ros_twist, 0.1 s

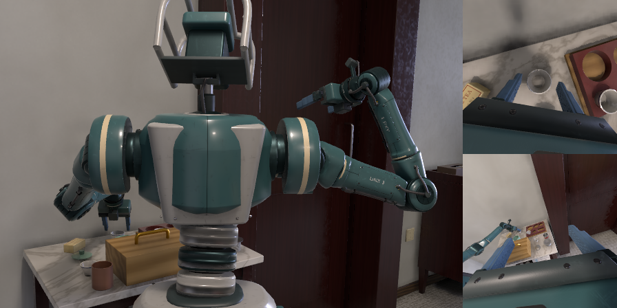R 293 -322 537, 82 46 -35, 45 -89 -10, 110. L 669 315 63, 48 1 -88, 1 -100 0, 70. Base. Camera -965 22 582, 99 -8 -14, -8 -100 2

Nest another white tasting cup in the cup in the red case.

right_twist: {linear: {x: 0.000, y: 0.000, z: 0.000}, angular: {x: 0.00, y: 0.00, z: 0.00}}
right_gripper: {position: 0.110}
left_twist: {linear: {x: 0.005, y: 0.003, z: -0.054}, angular: {x: 0.00, y: 0.00, z: 0.00}}
left_gripper: {position: 0.070}
cmd_vel: {linear: {x: 0.000, y: 0.000}, angular: {z: 0.00}}
